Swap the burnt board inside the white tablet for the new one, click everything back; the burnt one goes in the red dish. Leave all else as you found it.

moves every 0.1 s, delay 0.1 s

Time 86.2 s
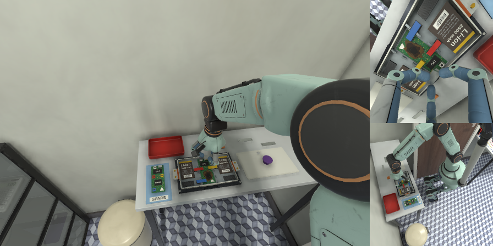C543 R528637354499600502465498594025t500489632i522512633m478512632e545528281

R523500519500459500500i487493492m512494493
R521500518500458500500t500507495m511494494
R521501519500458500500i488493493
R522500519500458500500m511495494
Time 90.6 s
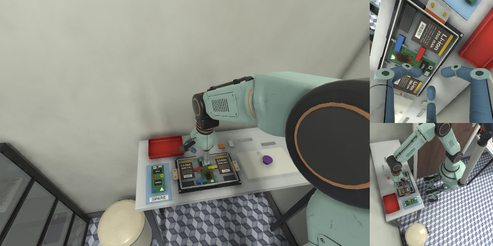C543 R519634354499600506485494599041t500472633i525514633m475514633e543527280

hold
hold
R501502500t500512500i490494500m511494500
R500505500
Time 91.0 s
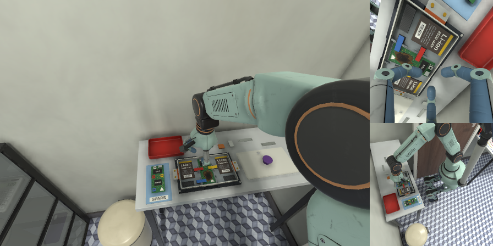C543 R519634354499600506486494599040t500472633i525514633m475514633e543527280

R500507500t500511500i489494500m511494500
R500508500t500498499i498499498m502499498
R500508501t500501498i495497496m505497496
R500509501t500502500i498499500m502499500
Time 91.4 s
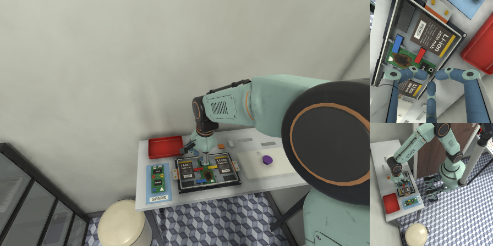C543 R519637354499600506485494599018t500482632i515509632m486508632e543528281

R500509500t500503501
R500508500t500499501i501500501m500500501
R500507500t500503498i495497497m505497497
R500507500t500502499i498499499m502499499
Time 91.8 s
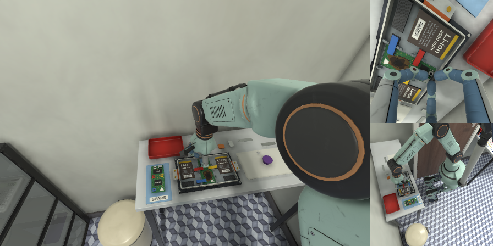C543 R520641355499600506485494599014t500484632i513507632m488507632e542530283

R500506500t500504498i495497497m505497497
R500505500t500500501i502501502m497501502
R500504500
R500503500
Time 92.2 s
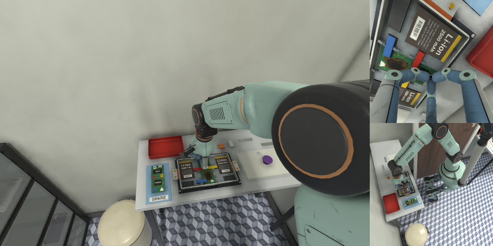C543 R520644355499600506485494599008t500487631i510506631m490505631e542531284

Rt500499501
hold
Rm498502502
hold
Rt500505500i496498500m503499502
hold
Rt500505500i496498500m503498501
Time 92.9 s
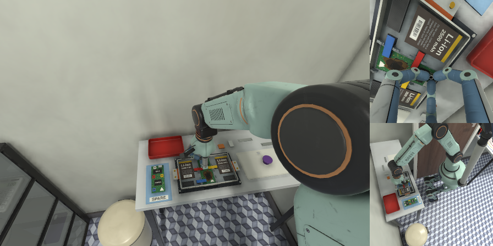C543 R520644355499600506485494599007t500488633i511506633m490506632e542531284

Rt500500499i500500499m504498501
Rt500503497i495497496m504498497
R500502500499501500500t500510493i487492490m512493490
Rt500516489i480489482m518490483
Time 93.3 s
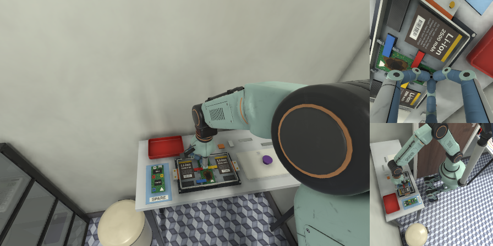C543 R520644355499600506486494599006t500489633i511506633m492505633e542531284

R499502499500500500500t500517487i478487479m520488480
hold
hold
R499499500
